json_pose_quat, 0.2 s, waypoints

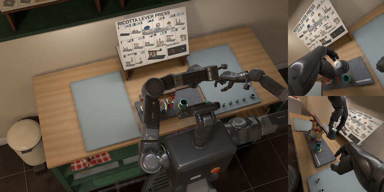R 352 -327 180, 1 37 -93, 76 60 25, 15, tips 15 26 124, 15 69 125, 7 43 74, -10 41 66, -22 39 60. L 420 -196 239, 1 4 -100, -99 -13 -1, 37, tips 15 -21 125, 24 -73 126, 7 -73 125, -10 -41 65, -22 -39 60. Base. Camera -410 425 1708, 48 -19 -86, -35 -94 1
{"right": {"position": [0.352, -0.327, 0.180], "rotation": [0.074, -0.414, -0.890, -0.176], "gripper": 0.015, "thumb": [0.015, 0.026, 0.124], "index": [0.015, 0.069, 0.125], "middle": [0.007, 0.043, 0.074], "ring": [-0.010, 0.041, 0.066], "little": [-0.022, 0.039, 0.060]}, "left": {"position": [0.420, -0.196, 0.239], "rotation": [0.018, -0.750, 0.661, 0.011], "gripper": 0.037, "thumb": [0.015, -0.021, 0.125], "index": [0.024, -0.073, 0.126], "middle": [0.007, -0.073, 0.125], "ring": [-0.010, -0.041, 0.065], "little": [-0.022, -0.039, 0.060]}, "base": [0.000, 0.000, 0.000]}

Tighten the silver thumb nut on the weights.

{"right": {"position": [0.352, -0.327, 0.181], "thumb": [0.016, 0.026, 0.124], "index": [0.015, 0.068, 0.125], "little": [-0.021, 0.039, 0.059]}, "left": {"rotation": [0.019, -0.749, 0.662, 0.013], "gripper": 0.036, "thumb": [0.015, -0.022, 0.125], "index": [0.024, -0.071, 0.126], "middle": [0.006, -0.072, 0.126], "little": [-0.021, -0.039, 0.060]}}
